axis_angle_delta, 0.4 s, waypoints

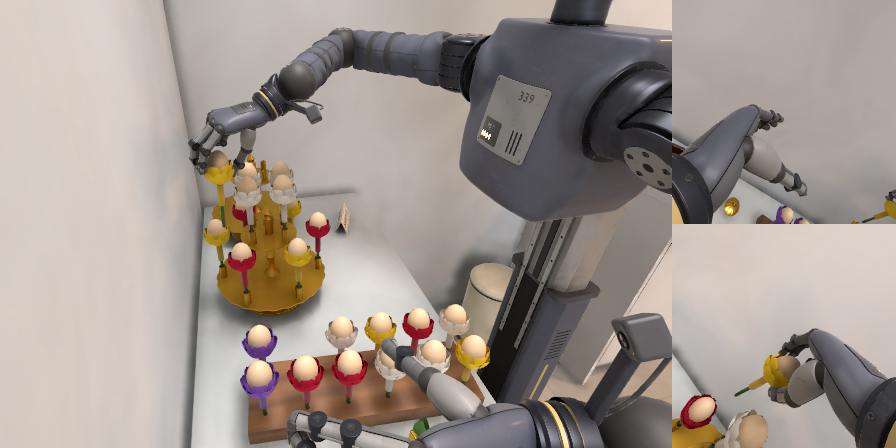R 585 -180 396, 43 0 -90, 83 40 39, 49, tips 15 15 125, 24 79 126, 6 78 125, -10 41 59, -22 41 54. L 479 323 407, 54 -83 -16, -84 -53 -10, 96, tips 15 12 123, 21 -106 124, 4 -106 125, -13 -107 122, -28 -104 102. Base. Camera 554 507 691, -24 -81 -53, -96 26 3

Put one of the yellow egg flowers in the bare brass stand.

right position: 0.9 -9.9 0.5; rotation: 0.01 0.01 -1.00 7.0; gripper: 3.4; thumb: 0.0 0.5 0.0; index: 0.0 -0.4 0.0; middle: 0.0 -0.3 0.0; ring: 0.0 0.0 0.0; little: 0.1 -0.1 0.1
left position: 0.0 0.0 0.0
base: 0.0 0.0 0.0
